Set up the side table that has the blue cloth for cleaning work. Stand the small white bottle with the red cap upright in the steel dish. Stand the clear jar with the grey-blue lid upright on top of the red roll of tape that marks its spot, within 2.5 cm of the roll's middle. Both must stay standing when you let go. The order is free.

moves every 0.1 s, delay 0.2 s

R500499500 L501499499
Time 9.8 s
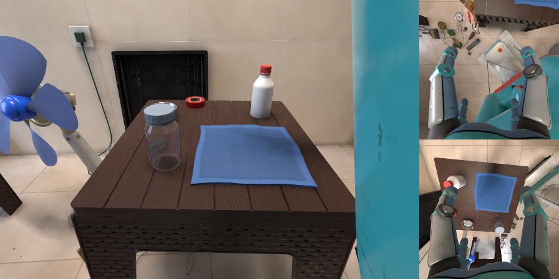C531 R532488349500600499433500426126t500427623i572500623m500572623r428500623e600451332 L466480262500600499566500575126t500573623i573500623m500427623r427500623e402437231

hold
R501500504500500501500 L500499500
R502502510500501504500
R502505518500501506500e506510498
R503508525501501507500e506514499
R505511531501501509500e508517498
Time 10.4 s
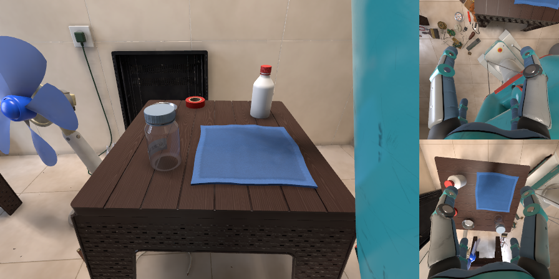C531 R532489353496600499433496426126t500427623i572500623m500572623r428500623e601453331 L466480262500600499566500575126t500573623i573500623m500427623r427500623e402437231

R507515535502502510500e508520498 L501498499
R509520537502502510500e507524499
R509525538503501509500e505525500
R510528537503500508500e504525500
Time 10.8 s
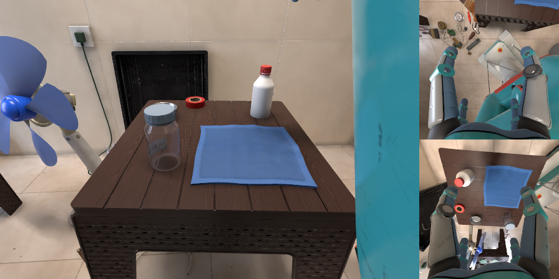C531 R534496368482598501432488428126t500427623i572500623m500572623r428500623e604461331 L466480262500600499566500575126t500573623i573500623m500427623r427500623e402437231

R510531534503499507500e501523501
R508531529503499505500e500524502
R506528524503499504500e499523503
R504524518503499503500e498517502 Le500500500
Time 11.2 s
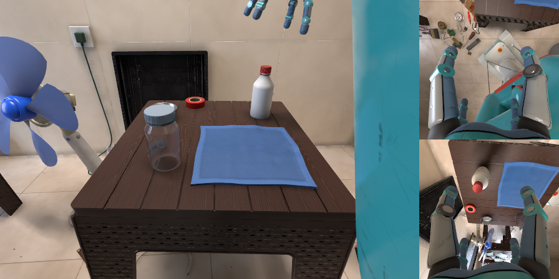C531 R538510382472596504434484427126t500427623i572500623m500572623r428500623e604472331 L466480262500600499566501575126t500573623i573500623m500427623r427500623e402437231

R503520513502499502500e498513501
R502510508e498507502
R501502502e499502501
Re500501500
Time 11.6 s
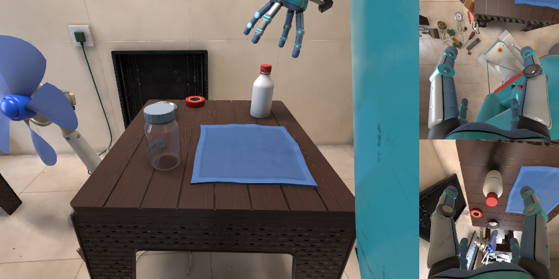C531 R539518389468595506436483425126t500427623i572500623m500572623r428500623e603477332 L466480262500600499566500575126t500573623i573500623m500427623r427500623e402437231

hold
R501499499
hold
hold
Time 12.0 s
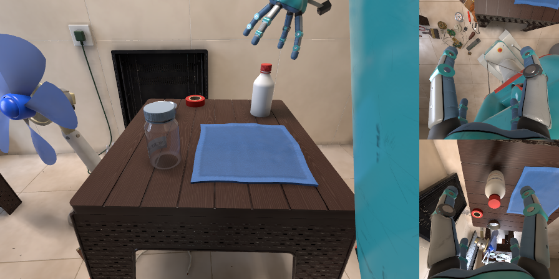C531 R539518389468595507436484425126t500427623i572500623m500572623r428500623e603476332 L466479262500600499566500575126t500573623i573500623m500427623r427500623e402436231

hold
R501497499
hold
hold
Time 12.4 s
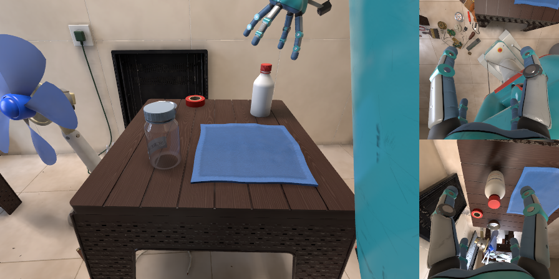C531 R539518389468595506436484425126t500427623i572500623m500572623r428500623e603476332 L466479262500600499566500575126t500573623i573500623m500427623r427500623e402436231

hold
R500505497t500507500i494500500m500494500r506500500
R500512495t500512500i488500500m500488500r512500500
R500523496t500511500i489500500m500489500r511500500
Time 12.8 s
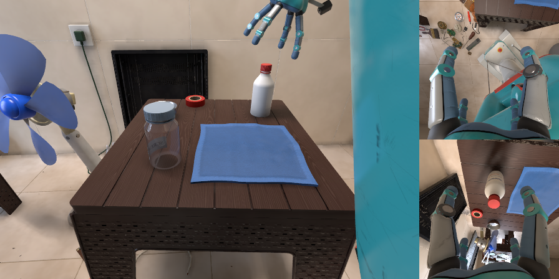C531 R539518388468595507436484425126t500428623i572500623m500572623r428500623e604477332 L466479262500600499566500575126t500573623i573500623m500427623r427500623e402436231

R500532497t500509499i490500499m500490499r510500499
R500536499t500506500i490500500m500490500r510500500
R501537500t500505500i489500500m500489500r511500500
R501532500t500505500i489500500m500489500r511500500
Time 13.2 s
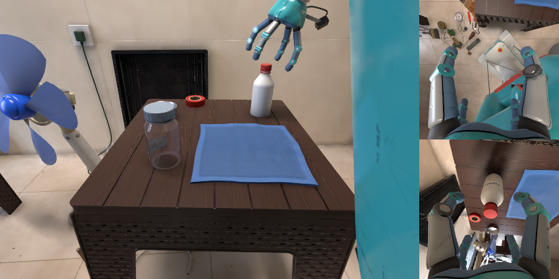C531 R539532387468595506436483425101t500443623i556500623m500556623r444500623e604481331 L466479262500600499566500575126t500573623i573500623m500427623r427500623e402436231

R501525499t500506500i496500500m500496500r504500500
R500517499t500507500i496500500m500496500r504500500
R500511500t500499500i496500500m500496500r504500500
Rt500509500i480500497m500480497r520500497
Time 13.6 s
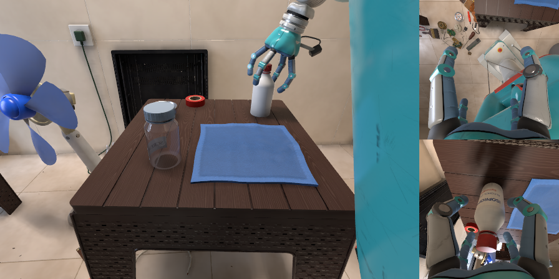C531 R538543387468594506436483425085t500450623i548500623m500548623r452500623e604486330 L466479262500600499566500575126t500573623i573500623m500427623r427500623e402436231

R501500500t500503500i499500500m500499500r501500500
Rt500504500
hold
Rt500504500i495500500m500495500r505500500
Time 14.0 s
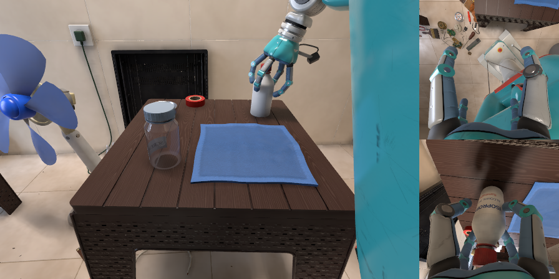C531 R539545387468594506436483425072t500454623i539500623m500539623r461500623e604486330 L466479262500600499566500575126t500573623i573500623m500427623r427500623e402436231

Rt500505500i495500500m500495500r505500500
Rt500505500i495500500m500495500r505500500
Rt500505500i495500500m500495500r505500500
Rt500505500i495500500m500495500r505500500
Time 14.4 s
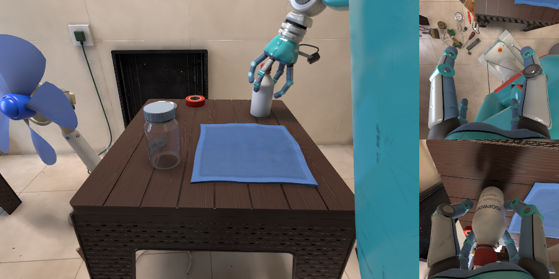C531 R539545387468594506436483425068t500458623i539500623m500539623r461500623e604486330 L466479262500600499566500575126t500573623i573500623m500427623r427500623e402436231

Rt500505500i495500500m500495500r505500500
Rt500506500i494500500m500494500r506500500
Rt500506500i494500500m500494500r506500500
Rt500506500i499500500m500499500r500500499
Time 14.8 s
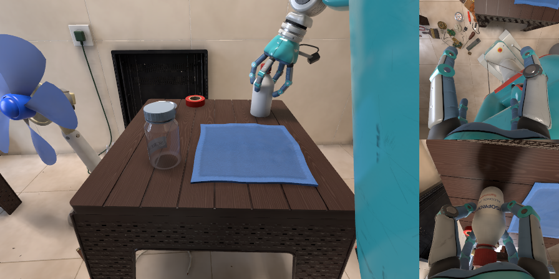C531 R539545387468594506436483425057t500465624i534500624m500535624r465500624e604486330 L466479262500600499566500575126t500573623i573500623m500427623r427500623e402436231

Rr500500499
Rt500507498i489500497m500489497r512500497
Rt500512496i480500493m500478493r521500494
Rt500517493i474500489m500472489r527500490
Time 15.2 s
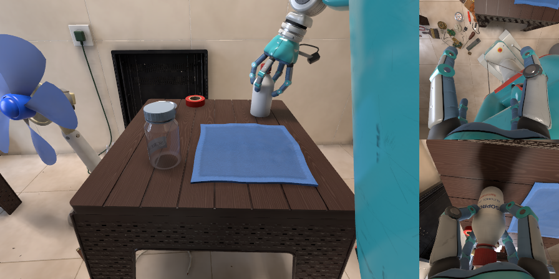C531 R539545387468595506436483425053t500468624i533500624m500534624r466500623e604486330 L466479262500600499566500575126t500573623i573500623m500427623r427500623e402436231

R500497500i475500490
R500495500m500475490
R500490500
R497484499
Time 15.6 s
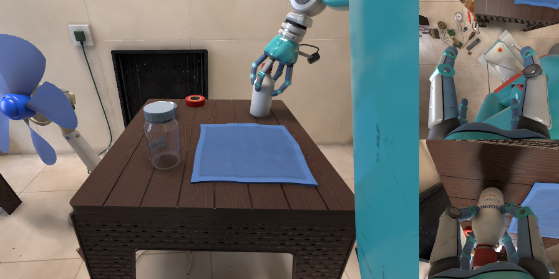C531 R539545387468595506436483425049t500470623i532500623m500532623r467500623e604486330 L466479262500600499566500575126t500573623i573500623m500427623r427500623e402436231

R487476498
R475471498
R462475497
R454483497
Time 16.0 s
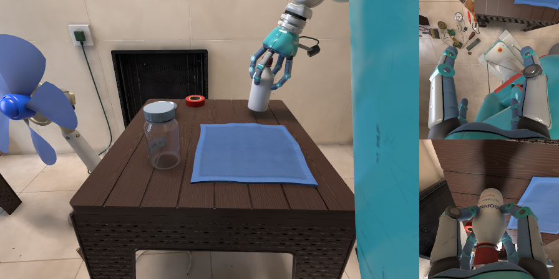C531 R533536387468595506436483425048t500470623i531500623m500532623r468500623e602482333 L466479262500600499566500575126t500573623i573500623m500427623r427500623e402436231

R451488497r524501491
R452491497e469494523
R452493497e466507522
R450493497
